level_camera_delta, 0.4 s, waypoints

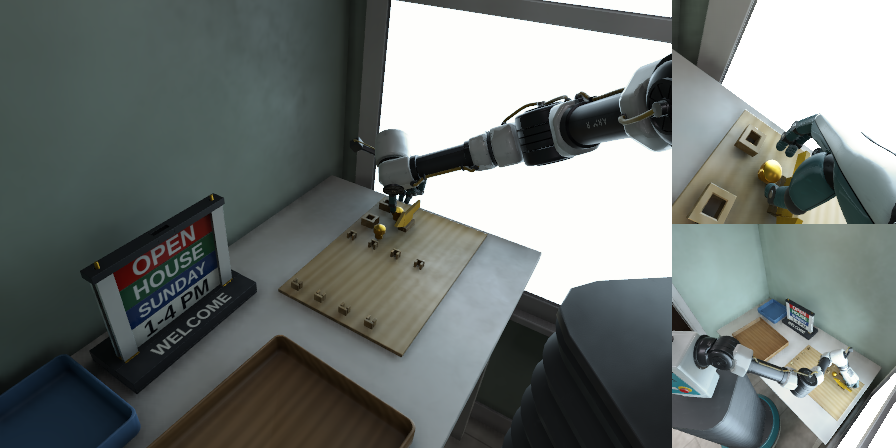R 180 640 994, 0 100 0, 56 0 83, 42, tips 15 19 125, 24 76 126, 7 76 125, -10 40 66, -22 39 59. Base. Camera 698, 2 58 81, 100 -3 0

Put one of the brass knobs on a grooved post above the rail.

R500520499500500500499t500500500i500501500m500500500r500500500l500500500 B500500500
